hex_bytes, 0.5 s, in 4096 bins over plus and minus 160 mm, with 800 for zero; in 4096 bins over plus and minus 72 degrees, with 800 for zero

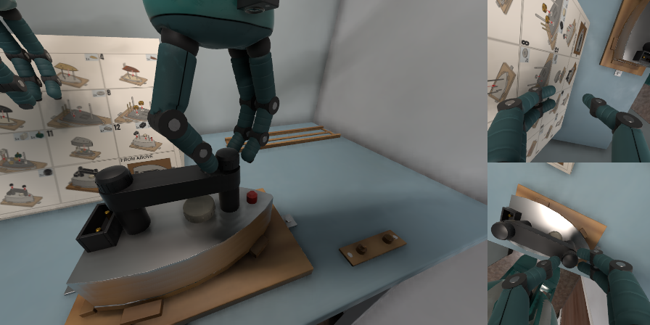R -18 77 146, 0 100 -1, 71 1 70, 25, tips 0 -21 145, 12 20 147, -12 21 147. L -291 35 241, -1 100 0, 49 1 -87, 40, tips 0 30 146, 12 -27 146, -12 -28 147. Base. Head -8 32. Camera 227, 0 53 85, 100 0 0

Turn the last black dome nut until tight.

7EE8068018047F916CCDC800800800800800800800800800800800800800800800ADC800800800800800800800800800800800800800800
